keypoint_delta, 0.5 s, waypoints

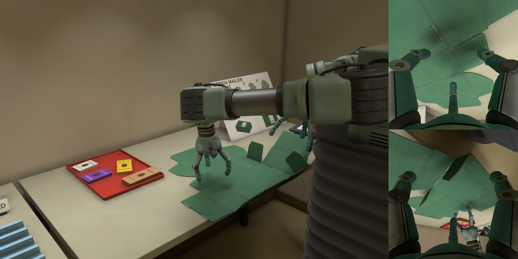R 348 438 1119, -25 97 -1, -61 -17 -77, 142, tips 0 -82 146, 71 41 146, -71 41 146. L 48 543 1086, 10 99 9, -76 13 -63, 99, tips 0 59 147, 49 -28 146, -50 -29 147. Base. Camera 1367, -1 33 94, 100 3 0

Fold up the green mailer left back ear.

R366547511516490515578526473t500500500i500500500m500500500 L469513487511502508503495502t500498500i500500500m501501500 B500500500
